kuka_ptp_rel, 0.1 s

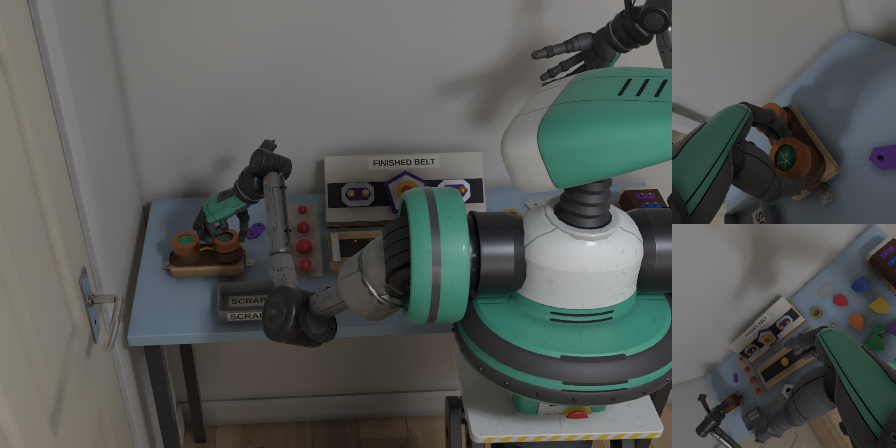R joints 72 22 -20 113 71 -115 135, 442 -44 464, 10 91 -41, 57 -39 -73, 96, tips 15 -12 123, 21 106 124, 4 106 125, -13 107 122, -28 104 102. L joints 20 36 6 89 -2 -99 69, 465 548 75, 1 0 -100, -11 -99 0, 48, tips 16 -15 124, 24 -77 126, 6 -79 125, -10 -42 56, -22 -41 51. Torso joints 321. Base. Camera -868 374 1171, 78 -3 -63, -4 -100 0

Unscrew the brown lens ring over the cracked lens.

R: PTP_REL {A1 -0.02, A2 0.03, A3 0.05, A4 0.05, A5 0.03, A6 -0.02, A7 0.01}
L: PTP_REL {A1 4.42, A2 -1.97, A3 -0.29, A4 -5.54, A5 -3.67, A6 -3.62, A7 6.47}
L: GRIP(33.2)
L: SET_thumb({thumb_x 0.0, thumb_y 1.1, thumb_z 0.0})
